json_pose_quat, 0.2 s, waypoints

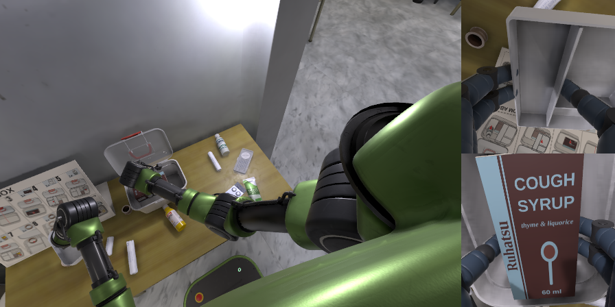R 597 69 107, 0 -1 -100, -100 3 0, 64, tips 0 -40 145, 12 41 146, -12 41 146. L 505 318 172, 33 10 -94, -31 95 0, 40, tips 0 28 145, 12 -28 146, -12 -28 146. Base. Camera 94 -35 946, 47 -28 -84, -51 -86 0
{"right": {"position": [0.597, 0.069, 0.107], "rotation": [0.004, 0.697, -0.717, 0.003], "gripper": 0.064, "thumb": [0.000, -0.040, 0.145], "index": [0.012, 0.041, 0.146], "middle": [-0.012, 0.041, 0.146]}, "left": {"position": [0.505, 0.318, 0.172], "rotation": [0.171, -0.155, 0.973, 0.025], "gripper": 0.040, "thumb": [0.000, 0.028, 0.145], "index": [0.012, -0.028, 0.146], "middle": [-0.012, -0.028, 0.146]}, "base": [0.000, 0.000, 0.000]}

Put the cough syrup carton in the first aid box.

{"right": {"position": [0.596, 0.069, 0.070], "rotation": [0.002, 0.697, -0.717, 0.004], "gripper": 0.049, "thumb": [0.000, -0.024, 0.142], "index": [0.012, 0.027, 0.145], "middle": [-0.012, 0.028, 0.145]}, "left": {"gripper": 0.025, "thumb": [0.000, 0.020, 0.143], "index": [0.012, -0.022, 0.145], "middle": [-0.012, -0.022, 0.144]}}
